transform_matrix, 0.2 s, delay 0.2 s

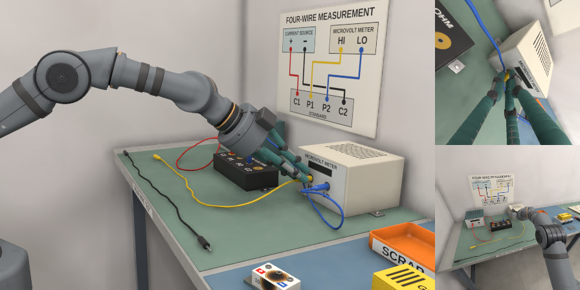R 616 -354 62, 56 -55 -62, 61 -23 76, 14. Base. Camera -175 -633 333, 82 51 -24, 53 -85 0
matrix: 0.555 0.614 0.562 0.616 0.806 -0.229 -0.546 -0.354 -0.207 0.755 -0.622 0.062; gripper: 0.014
base: 0.000 0.000 0.000

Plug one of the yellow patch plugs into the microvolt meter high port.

matrix: 0.555 0.613 0.562 0.616 0.806 -0.228 -0.546 -0.354 -0.207 0.756 -0.621 0.062; gripper: 0.026
